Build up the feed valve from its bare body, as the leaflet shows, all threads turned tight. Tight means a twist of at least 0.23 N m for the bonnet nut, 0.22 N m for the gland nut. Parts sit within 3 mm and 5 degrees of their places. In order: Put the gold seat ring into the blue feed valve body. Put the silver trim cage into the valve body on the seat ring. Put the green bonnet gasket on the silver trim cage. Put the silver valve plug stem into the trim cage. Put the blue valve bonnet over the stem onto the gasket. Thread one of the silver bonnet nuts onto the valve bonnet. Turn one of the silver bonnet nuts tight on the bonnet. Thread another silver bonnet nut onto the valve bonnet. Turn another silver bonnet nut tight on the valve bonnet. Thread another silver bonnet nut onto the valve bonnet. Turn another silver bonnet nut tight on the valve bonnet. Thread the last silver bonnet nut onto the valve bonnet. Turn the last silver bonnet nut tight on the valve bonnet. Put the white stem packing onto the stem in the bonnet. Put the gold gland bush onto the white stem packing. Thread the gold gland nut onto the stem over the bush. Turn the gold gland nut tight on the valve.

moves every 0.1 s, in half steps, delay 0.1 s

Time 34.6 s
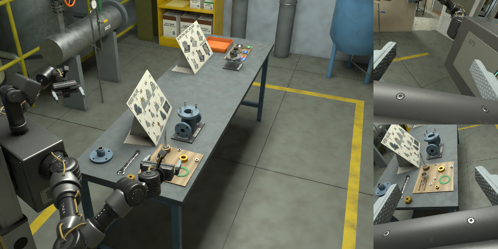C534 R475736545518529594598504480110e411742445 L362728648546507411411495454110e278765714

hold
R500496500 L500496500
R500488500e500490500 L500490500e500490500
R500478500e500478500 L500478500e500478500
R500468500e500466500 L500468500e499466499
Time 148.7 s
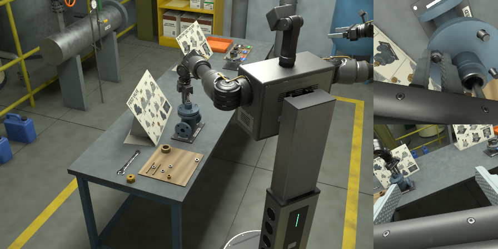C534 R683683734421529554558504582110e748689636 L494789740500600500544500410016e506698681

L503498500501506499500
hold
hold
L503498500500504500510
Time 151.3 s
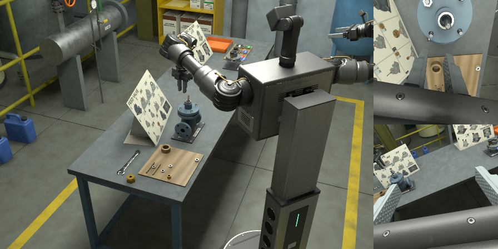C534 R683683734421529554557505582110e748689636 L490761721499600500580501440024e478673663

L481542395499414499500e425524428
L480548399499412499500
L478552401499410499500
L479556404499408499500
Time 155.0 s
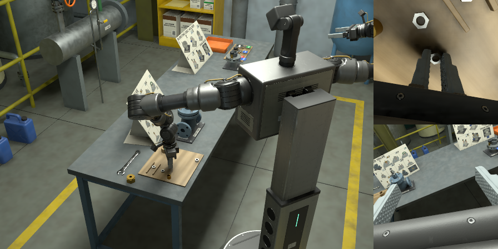C534 R683683734421529554558504582110e748688635 L475827645500600500477500597016e446716609

hold
L500472503500496500500
L505444510500488500500
L513424530500476500500
L520420550500468500500e499460537
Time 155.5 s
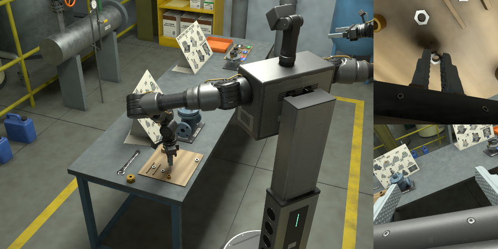C534 R683683734421529554558504582110e748688636 L475821646500600500473500596016e445713608

L525426562500464500500e506464553
L527438566499462501500e512470564
L527448566497460500500
L527452566500460500500
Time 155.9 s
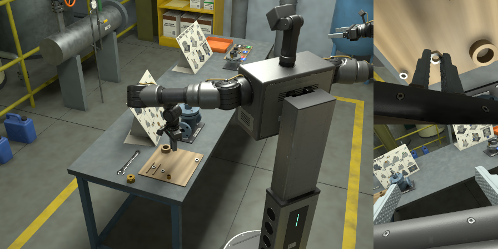C534 R683683734421529554558504582110e748688635 L480806658500600500450499586016e446706617

L525458562500462500500
L525460562500462500500
L525462565500462500500
L525464565500462500500
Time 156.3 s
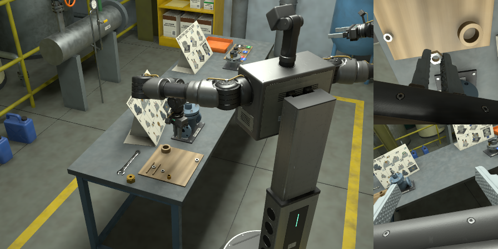C534 R683683734421529554558504582110e748688636 L485797671500600500427500569016e450702630

L525466565500462500500e529466558
L527466566500462500500e535462563
L527468566500462500500e536468559
L528470568500462500500e541464560
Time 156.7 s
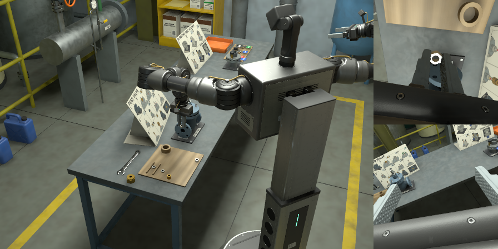C534 R683683734421529554558505582110e748688635 L490789685500600500411500546016e456696642

L530468572500462500500e543466560
L530466577501462501500e555458562
L533472580501464501500e555470559
L534472586503466500500e563480558
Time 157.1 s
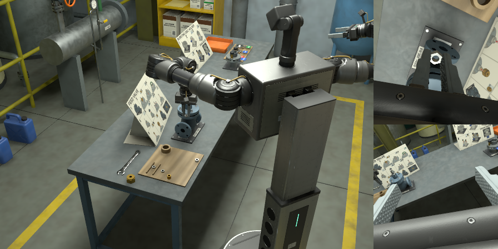C534 R683683734421529554558505582110e748688636 L497783700500600500402500519016e466689655

L528482571501472499500e551494545
L522490554500480500500
L513498533500488500500
L505504518
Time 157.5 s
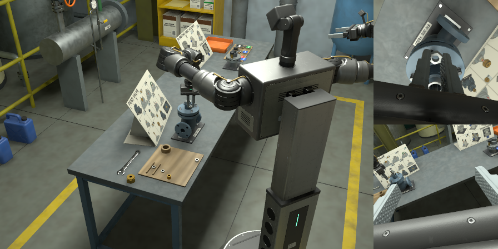C534 R683683734421529554558505582110e748688636 L503779716500600500400500498016e477686665

L500504506501498501500
L500502500
hold
hold
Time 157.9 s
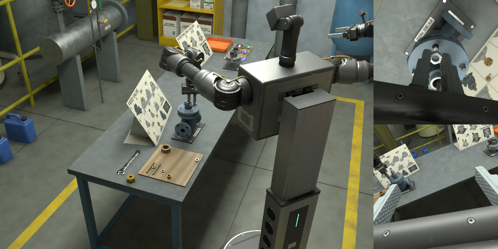C534 R683683734421529554558504582110e748688636 L504779718500600500400500496016e479687667

L500516500
L500532500
L500534500
L499524501
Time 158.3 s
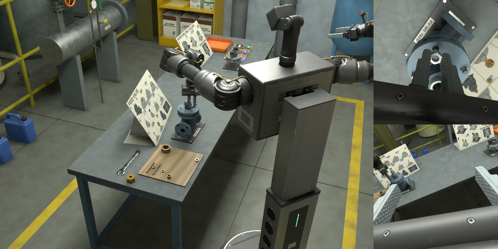C534 R683683734421529554558505582110e748688636 L504783718500600500400500496016e480689667

L499520499
L500516500
L500510500
hold
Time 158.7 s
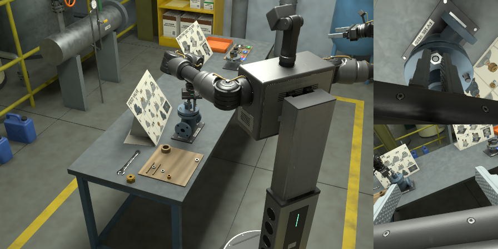C534 R683683734421529554558504582110e748688636 L504787718500600500400500496016e480693668

hold
hold
L500502500499548499500
L500500500499598499500
L500500500500620500500e507468507
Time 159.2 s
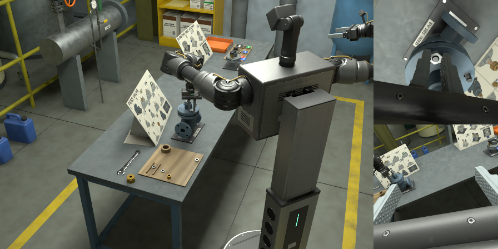C534 R683683734421529554558504582110e748688636 L504787718500600500400500508016e481692668

L501500499500620500500
L501500499500622500500
L501500499500622500500
L501500499500622500500
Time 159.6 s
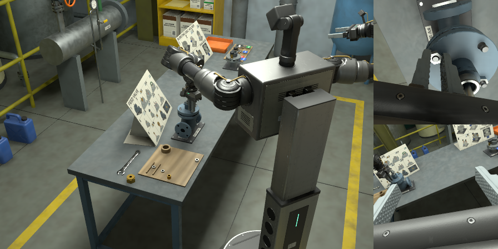C534 R683683734421529554558505582110e748688635 L503787718500600500442500582016e482686669

L501500499500622500500e500494500
L501500499500624500500e500504500
L501500499500624500500e500502500
L500500497500620500500e500500500
